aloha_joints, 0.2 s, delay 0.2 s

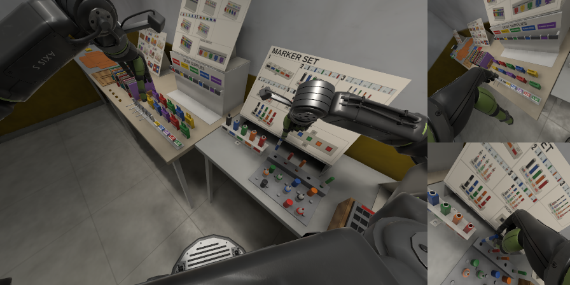R joints 78 72 -66 134 58 -111 99, 390 -341 162, 0 0 -100, 67 -74 0, 0, tips 15 35 124, 16 56 125, 7 43 69, -10 40 61, -21 40 55. L joints 100 28 -70 90 -114 96 -123, 555 98 301, 0 0 -100, -100 0 0, 96, tips 15 12 123, 21 -106 124, 4 -106 125, -13 -107 122, -28 -104 102. Torso joints 377. Base. Camera 98 -18 523, 64 -14 -75, -21 -98 0
[1.750, 0.482, -1.225, 1.575, -1.983, 1.679, -2.145, 1.00, 0.015, 0.012, 0.123, 0.021, -0.106, 0.124, 0.004, -0.106, 0.125, -0.013, -0.107, 0.122, -0.028, -0.104, 0.102, 1.354, 1.257, -1.154, 2.340, 1.015, -1.937, 1.725, 0.00, 0.015, 0.035, 0.124, 0.016, 0.056, 0.125, 0.007, 0.043, 0.069, -0.010, 0.040, 0.061, -0.021, 0.040, 0.055, 0.377, 0.000, 0.000, 0.000]

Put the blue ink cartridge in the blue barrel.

[1.750, 0.482, -1.225, 1.574, -1.983, 1.680, -2.145, 1.00, 0.015, 0.012, 0.123, 0.021, -0.106, 0.124, 0.004, -0.106, 0.125, -0.013, -0.107, 0.122, -0.028, -0.104, 0.102, 1.484, 1.070, -1.149, 2.117, 1.043, -1.847, 1.403, 0.00, 0.016, 0.039, 0.123, 0.018, 0.050, 0.124, 0.007, 0.044, 0.065, -0.011, 0.042, 0.058, -0.021, 0.041, 0.053, 0.377, 0.000, 0.000, 0.000]
